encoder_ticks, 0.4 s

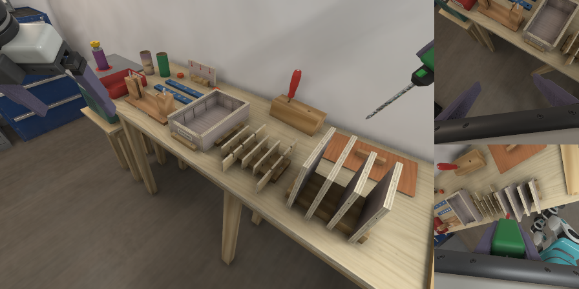R joints 154 -8 132 82 46 95 -154, 452 -326 380, 15 37 -92, -93 -27 -26, 42. L joints 118 59 -95 108 -87 89 -131, 503 282 268, 39 0 -92, 0 -100 0, 128. Torso joints 373. Base. Head 0 43. Camera 153 -1 497, 73 0 -68, 0 -100 0
3804,1953,3547,2983,2569,3131,299,42,3396,2717,964,3280,1054,3058,561,128,373,0,0,2048,2048,2538

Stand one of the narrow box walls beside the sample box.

3803,1951,3548,2980,2569,3133,302,32,3394,2718,963,3278,1053,3055,560,128,373,-74,8,1918,2050,2537
